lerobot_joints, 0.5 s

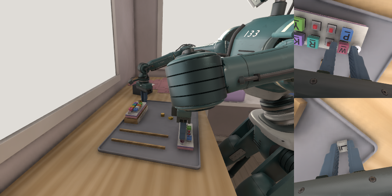R joints 78 53 -95 81 -95 74 -14, 509 -345 25, 0 0 -100, 67 -74 0, 17. L joints 84 29 -105 125 -105 78 92, 306 70 52, 0 1 -100, 12 99 1, 23. Torso joints 345. Base. Camera 376 629 390, 11 -94 -33, -99 -12 0
{"right_j1.pos": 78.1, "right_j2.pos": 53.2, "right_j3.pos": -95.2, "right_j4.pos": 80.6, "right_j5.pos": -94.5, "right_j6.pos": 74.4, "right_j7.pos": -13.6, "right_grip.pos": 15, "left_j1.pos": 84.3, "left_j2.pos": 28.7, "left_j3.pos": -105.4, "left_j4.pos": 124.8, "left_j5.pos": -104.5, "left_j6.pos": 78.5, "left_j7.pos": 91.6, "left_grip.pos": 21, "t1.pos": 344.6, "forward.pos": 0.0, "left.pos": 0.0, "turn_left.pos": 0.0}

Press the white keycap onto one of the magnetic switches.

{"right_j1.pos": 79.9, "right_j2.pos": 54.2, "right_j3.pos": -94.7, "right_j4.pos": 84.9, "right_j5.pos": -94.6, "right_j6.pos": 76.7, "right_j7.pos": -12.0, "right_grip.pos": 0, "left_j1.pos": 86.1, "left_j2.pos": 30.7, "left_j3.pos": -103.7, "left_j4.pos": 124.9, "left_j5.pos": -102.1, "left_j6.pos": 79.3, "left_j7.pos": 89.1, "left_grip.pos": 18, "t1.pos": 345.0, "forward.pos": 0.0, "left.pos": 0.0, "turn_left.pos": 0.0}
